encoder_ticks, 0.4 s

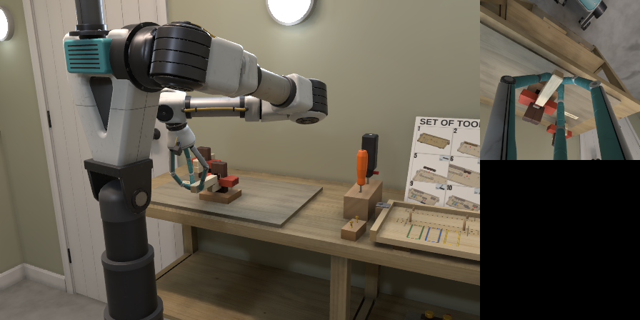R joints 73 14 -105 140 49 -99 28, 326 88 94, 29 6 -95, -15 99 1, 12, tips 0 -27 198, 4 4 199, -3 4 199. Torso joints 495. Base. Camera -573 -801 505, 76 60 -26, 61 -79 -3
2875,2207,853,3636,2604,926,2365,12,0,-27,198,4,4,199,-3,4,199,495,0,0,2048

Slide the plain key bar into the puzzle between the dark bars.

2880,2219,862,3607,2607,952,2331,37,0,3,189,-31,-18,178,33,-19,177,495,0,0,2048
